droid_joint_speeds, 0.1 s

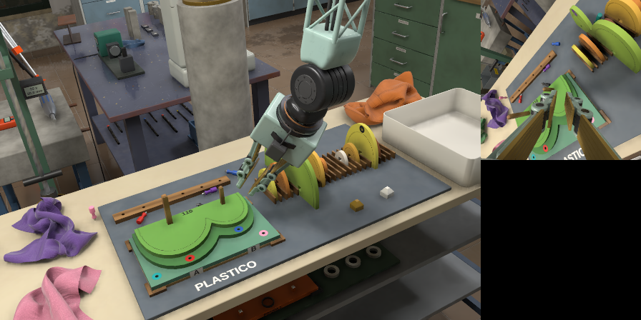R joints -35 46 124 45 -27 60, 737 357 135, 57 1 -82, -78 -31 -54, 20. Torso joints 240. Camera 116 1029 751, 59 -62 -52, -75 -65 -9

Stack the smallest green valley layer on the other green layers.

[0.39, -0.18, -0.08, -0.52, 0.76, -0.40, 0.89, 0.000]
